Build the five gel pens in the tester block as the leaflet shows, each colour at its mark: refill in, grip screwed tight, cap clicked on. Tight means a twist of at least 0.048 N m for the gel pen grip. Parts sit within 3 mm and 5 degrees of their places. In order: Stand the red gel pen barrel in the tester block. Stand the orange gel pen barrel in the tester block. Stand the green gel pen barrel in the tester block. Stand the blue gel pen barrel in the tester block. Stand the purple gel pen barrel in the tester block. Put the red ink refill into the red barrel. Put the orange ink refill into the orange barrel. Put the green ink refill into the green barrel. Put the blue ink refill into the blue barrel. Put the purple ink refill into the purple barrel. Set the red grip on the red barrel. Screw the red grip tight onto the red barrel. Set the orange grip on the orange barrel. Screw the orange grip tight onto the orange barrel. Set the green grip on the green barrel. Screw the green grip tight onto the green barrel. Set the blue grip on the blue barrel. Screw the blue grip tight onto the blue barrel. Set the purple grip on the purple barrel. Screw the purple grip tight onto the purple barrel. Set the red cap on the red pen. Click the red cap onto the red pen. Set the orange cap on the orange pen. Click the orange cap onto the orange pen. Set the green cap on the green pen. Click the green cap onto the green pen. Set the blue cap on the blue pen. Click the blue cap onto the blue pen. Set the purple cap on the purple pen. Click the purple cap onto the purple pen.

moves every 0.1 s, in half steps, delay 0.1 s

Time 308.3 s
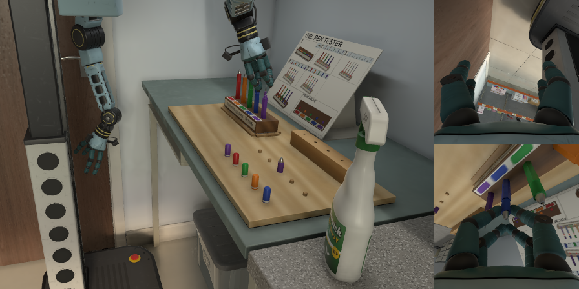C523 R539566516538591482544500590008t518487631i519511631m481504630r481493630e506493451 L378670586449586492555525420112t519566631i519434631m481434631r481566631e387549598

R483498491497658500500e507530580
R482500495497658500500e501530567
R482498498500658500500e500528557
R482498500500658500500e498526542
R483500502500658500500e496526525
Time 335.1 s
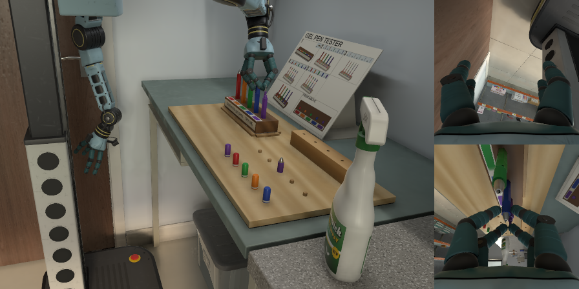C523 R536566514507591458598500518016t518483630i519515631m481511631r481493631e508498466 L377670586449586492555525420112t519566631i519434631m481434631r481566631e387549598

Rt501500500i500503500
hold
hold
hold
R497474500t500498501i500501500m500502500r500498500e503484497
R499450493e505474490
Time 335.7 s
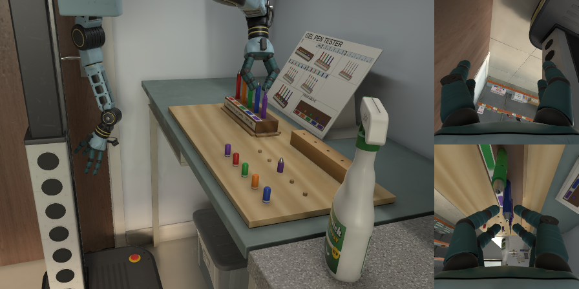C523 R536566514507591458598501518021t519482630i519519631m481518631r481481631e508498466 L378670586449586492555525420112t519566631i519434631m481434631r481566631e387549598

R505436463e502466460
R508442425e496464430
R513466383503492500500
R516492354504480502500
R518516338506454503500
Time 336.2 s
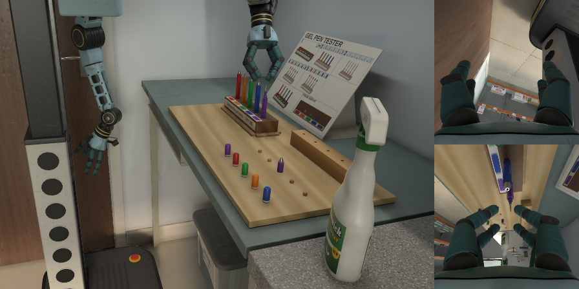C523 R538557505508591459598500519024t519480631i519520631m481520631r481480631e507492456 L378670586449586492555525420112t519566631i519434631m481434631r481566631e387549598

R518530332508432506500
R517540334507416505500
R514548336506408503500
R514556339503406497500
R513564345499404496500
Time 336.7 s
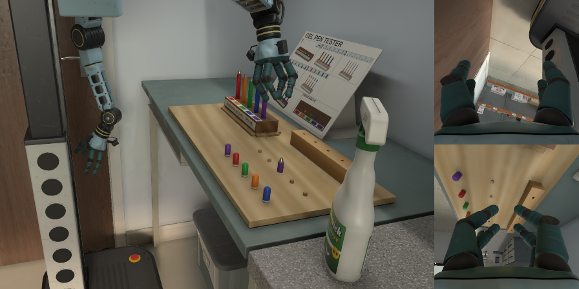C523 R543563472521593471580500560024t519480631i519520631m481520631r481480631e492491425 L378670586449586492555525420112t519566631i519434631m481434631r481566631e387549598

R512572355496408493500
R511580372493414490500
R506578405495432488500
R503570444495452491500
R500548473497472494500
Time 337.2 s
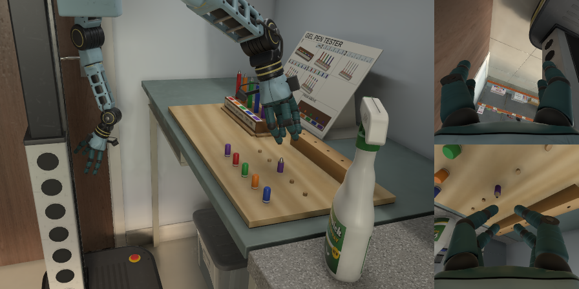C523 R546578444538592488531499595024t519480631i519520631m481520631r481480631e473489410 L378670586449586492555525420112t519566631i519434631m481434631r481566631e387549598

hold
hold
hold
hold
hold
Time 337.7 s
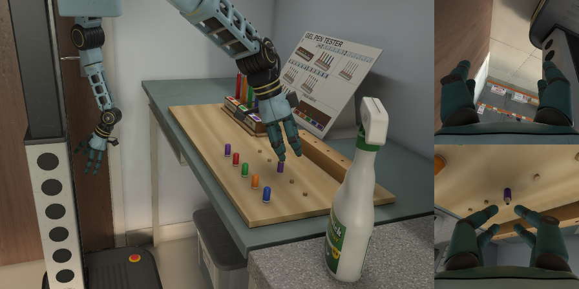C523 R546584441542591492519500598024t519480631i519520631m481520631r481480631e472490409 L378670586449586492555525420112t519566631i519434631m481434631r481566631e387549598

hold
hold
R500498503
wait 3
R497514503
R496530504
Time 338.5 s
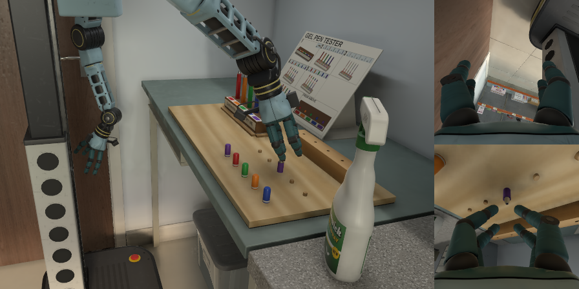C523 R547584441542591492519500598024t519480631i519520631m481520631r481480631e472490410 L378670586449586492555525420112t519566631i519434631m481434631r481566631e387549598

R496540504
R497538503
R497526503
hold
hold
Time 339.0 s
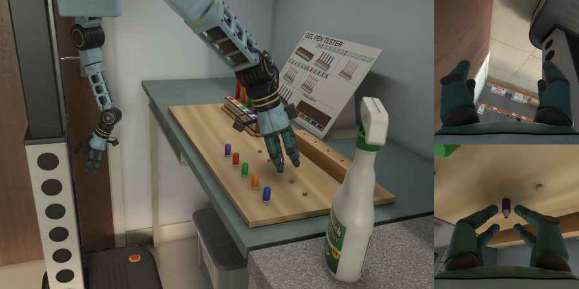C523 R546591441542591492519500598024t519480631i519520631m481520631r481480631e475492411 L378670586449586492555525420112t519566631i519434631m481434631r481566631e387549598

Rt500506500i500495500m500495500r500505500
hold
Rt500506500i500495500m500495500
Rt500506500i500495500m500495500r500505500
Rt500506500i500495500m500495500r500505500
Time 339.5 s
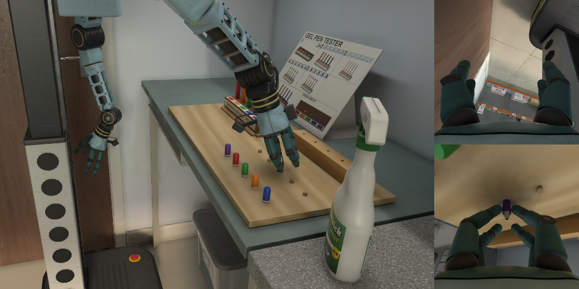C523 R546591441542591492519500598013t519486632i519515631m481515631r481484631e475493412 L378670586449586492555525420112t519566631i519434631m481434631r481566631e387549598

Rt500501499i500499500m500495500
Rm500495500r500505500
Ri500500499m500495500r500505500
Rm500495500r500505500
Rm500495500r500505500
